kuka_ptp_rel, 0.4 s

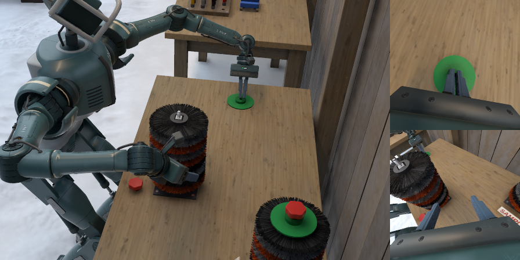R joints 124 67 -118 91 -38 65 -57, 506 -276 995, 25 70 -67, 94 -34 -1, 74. L joints 89 68 -106 63 -46 74 -93, 496 449 782, 13 -55 -82, -97 -25 1, 5. Torso joints 262. Base. Camera 849 -1239 1932, -24 75 -62, 94 33 3

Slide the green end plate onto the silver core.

L: PTP_REL {A1 0.03, A2 -0.08, A3 0.03, A4 -0.19, A5 -0.07, A6 0.18, A7 0.02}
L: GRIP(58.2)
